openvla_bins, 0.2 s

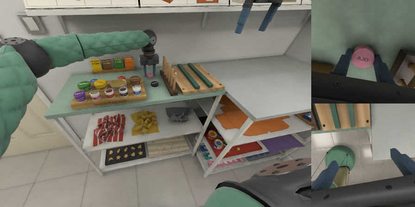R 355 -279 442, 0 75 67, 94 -23 25, 110. L -38 -194 781, 0 74 67, 98 -14 15, 45. Base. Camera 398, 0 -74 -67

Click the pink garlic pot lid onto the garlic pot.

128 128 128 128 128 128 255 130 127 105 128 128 128 82 128 128 128
